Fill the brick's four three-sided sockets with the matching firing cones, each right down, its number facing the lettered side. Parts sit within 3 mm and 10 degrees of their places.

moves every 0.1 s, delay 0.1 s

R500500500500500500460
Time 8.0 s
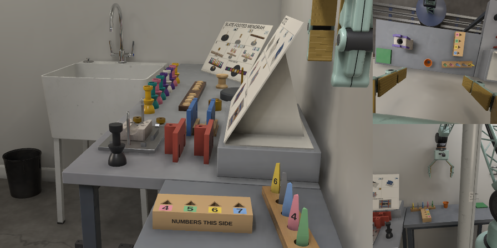C516 R542518372500600500515500599176e441372365

R500502503500502500460
R499505506500506500460
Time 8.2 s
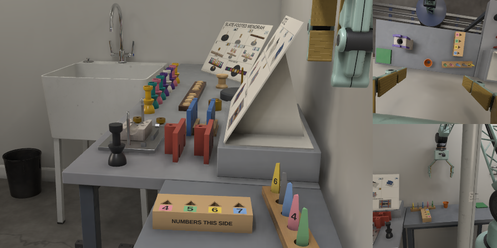C516 R542518372500600500515500599176e441372365

R498511512500514500500
R497516518500524500460
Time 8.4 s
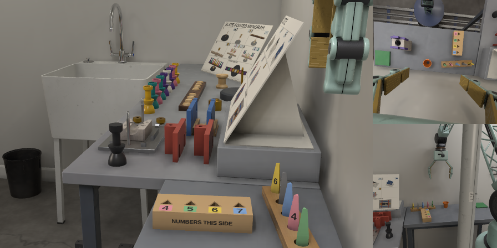C516 R541520374500600500521500598156e442372365

R496519522500532500460
R496521522500536500460
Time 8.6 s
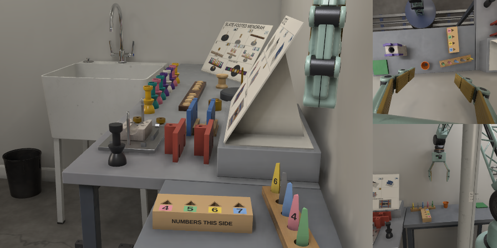C516 R541523378500600500540500592127e443373367

R497521520500539500460
R498521518501540500460
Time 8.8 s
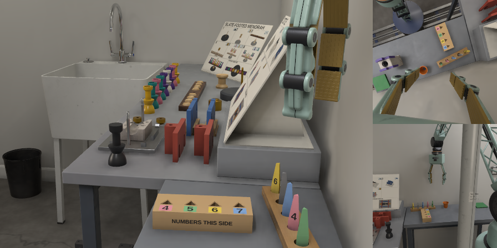C516 R540528382500600499563501578098e445374370

R499521516501541499460
R500522513501541499460
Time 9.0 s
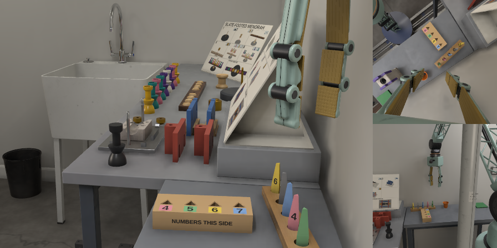C516 R540532386499600500583501556069e447376372

R502524511500541500463
R504526508500542500500
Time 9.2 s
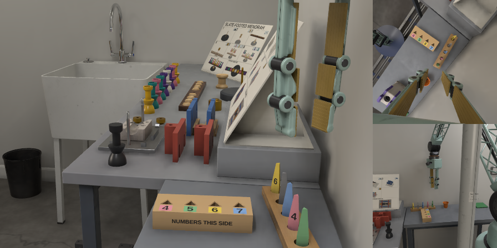C516 R540537389500600500596500529041e449377374

R506527505501542499500
R507529501501540499500
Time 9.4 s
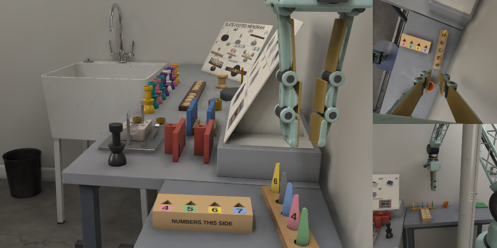C516 R541542390499600499600501499025e452380375

R508528499501536499500
R507527499500530500500
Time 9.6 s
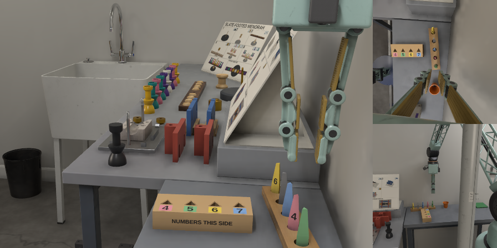C516 R542548390500600500596500471025e456383376

R505524499500522499500
R502521500500513499500
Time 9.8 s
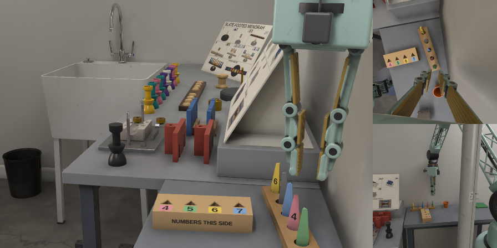C516 R544554390499600500588501452025e460386376

R500516500500506499500
R500511500
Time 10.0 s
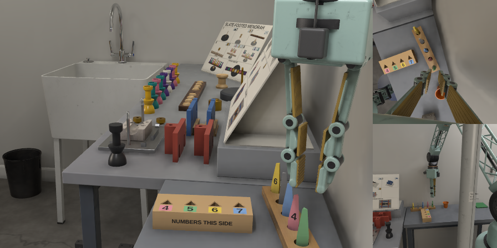C516 R544558390499600500584500445025e462389376

R500507500
R500503500
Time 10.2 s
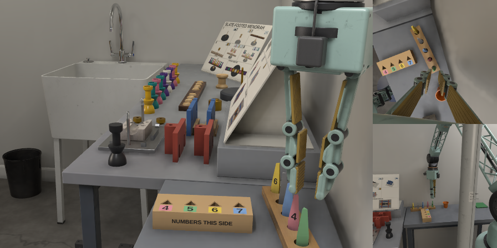C516 R544560390500600500583500445025e464390377

R500501500
hold
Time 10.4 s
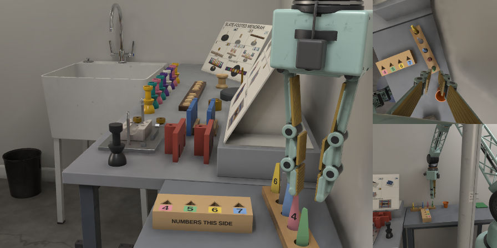C516 R544561390500600500584500445025e464390377

hold
R500507500
R500515501
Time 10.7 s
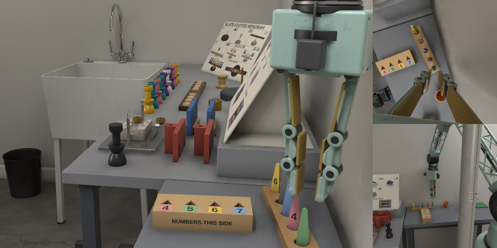C516 R544561390500600500584500445025e464390377

R500527501500499500500
R500533502
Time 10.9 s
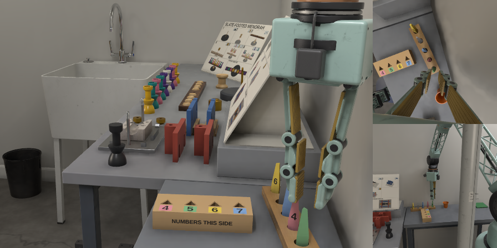C516 R544565390500600500584500445025e466392377

R500534501500499500500
R500528500
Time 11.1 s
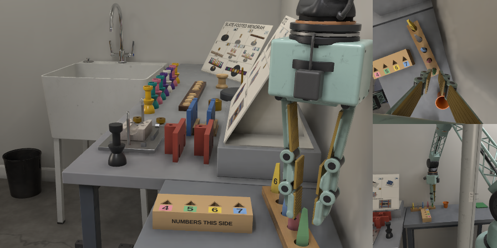C516 R544572390500600500584500446025e469396378

R500518500
R500511500
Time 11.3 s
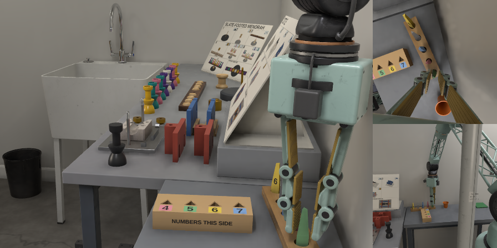C516 R544577390499600500584501446025e473399378

R500505500
R500502500
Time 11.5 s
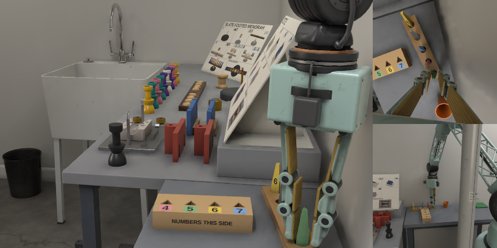C516 R544579390499600500584500446025e474401379

hold
hold
R500500500500500500474
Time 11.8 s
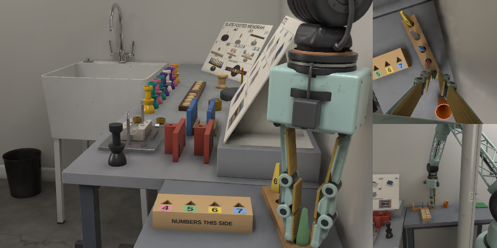C516 R544580390500600500584500446025e474401379

hold
hold
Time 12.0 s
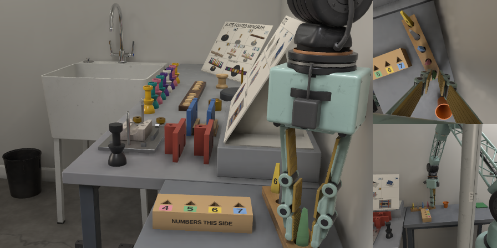C516 R544580390500600500584500446020e474401379

hold
hold
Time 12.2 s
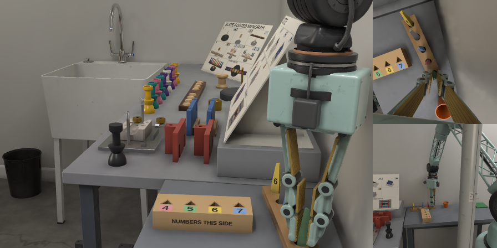C516 R544580390500600500584500446014e474401379

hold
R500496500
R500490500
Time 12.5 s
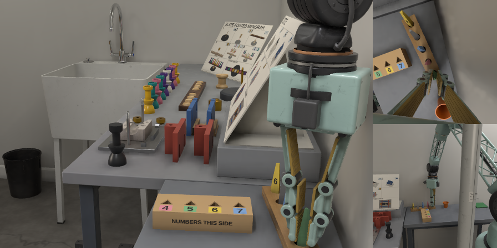C516 R544580390500600500584500446014e474401379

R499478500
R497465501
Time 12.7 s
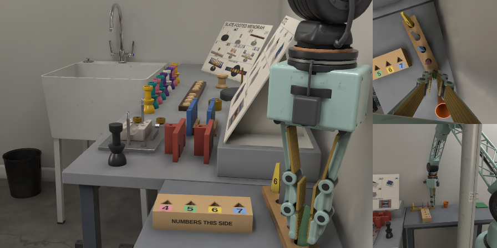C516 R544578390500600500584500446014e473400379

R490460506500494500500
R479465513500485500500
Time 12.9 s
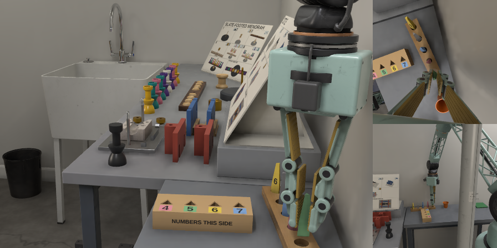C516 R544571391500600500584500446015e469396378

R472478517500475501500
R469489518500467501500
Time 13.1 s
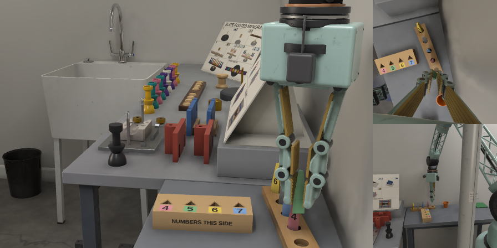C516 R540564393501600500589499455014e463390379

R471498517500463502500
R472501516500462502500
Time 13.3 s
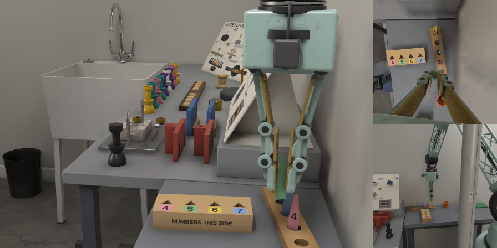C516 R534561397502600500597498476014e458386381

R474501516500461502500
R475500515500460501500
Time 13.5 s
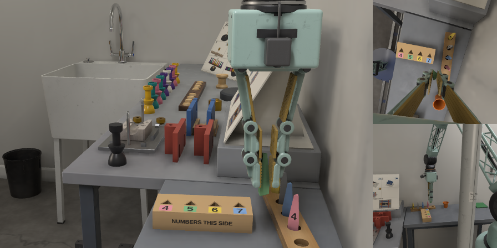C516 R528561400501600500600499503014e456384383

R476499514500460501500
R476500514500460501500
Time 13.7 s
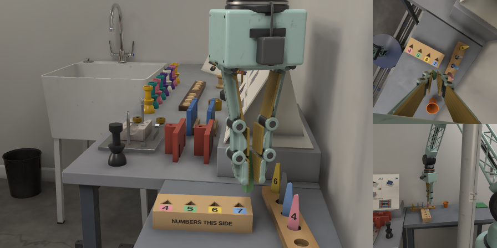C516 R523561403501600500595499532014e453382385

R475500515500460501500
R474500516500460501500
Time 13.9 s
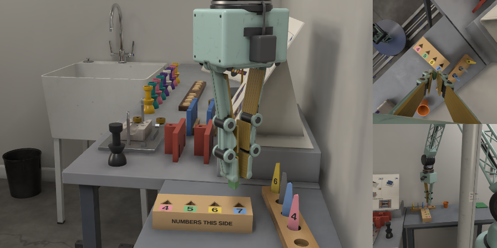C516 R518561406501600499582500558014e450381387

R474501515500462501500
R474504515501464502500
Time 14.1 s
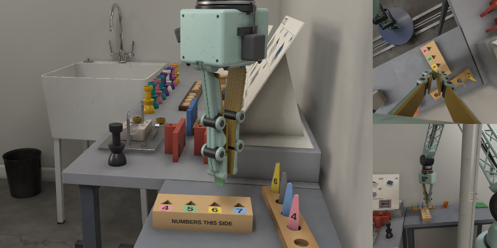C516 R513561410501600499562500579014e448379389

R477509513501468502500
R482513511501474501500
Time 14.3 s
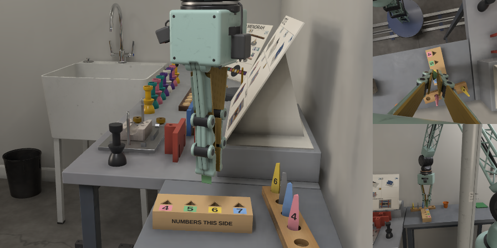C516 R507561413501600499539500592014e445378391

R489515507500482501500
R495515503500488501500
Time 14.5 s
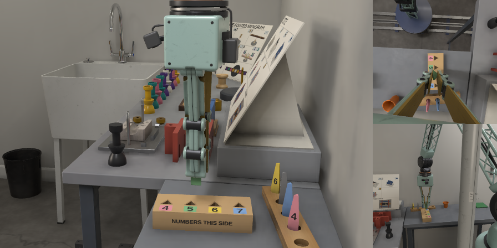C516 R503564415501600500520500598014e445379393

R498513500500493501500
R500509500
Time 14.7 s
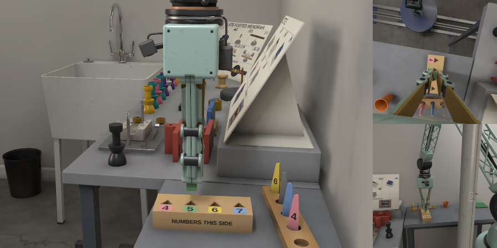C516 R502567416500600499510501599014e447380395

R500506500
R500504500
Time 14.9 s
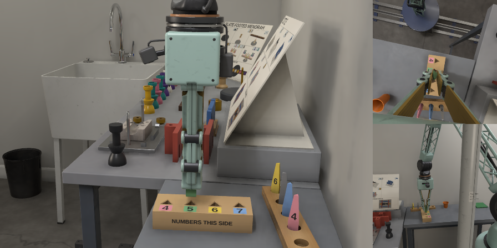C516 R502569416499600500508500600014e449382395

R500503500
R500501500
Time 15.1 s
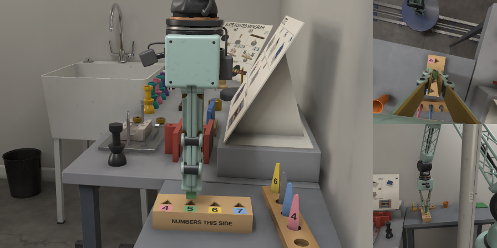C516 R502570416500600500508500600014e449382396

hold
R500501500
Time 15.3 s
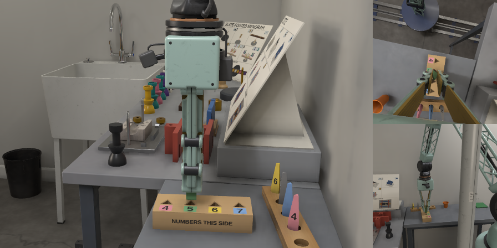C516 R502571416500600500508500600014e449382396

hold
hold
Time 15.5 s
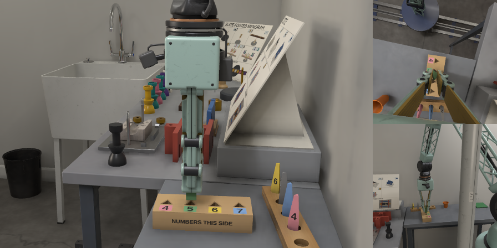C516 R502571416500600500508500600014e450382396

hold
R500501500
R499503501
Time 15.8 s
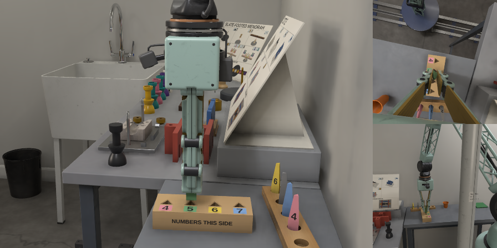C516 R502571416500600500508500600014e450383396

R499504501
R499505501
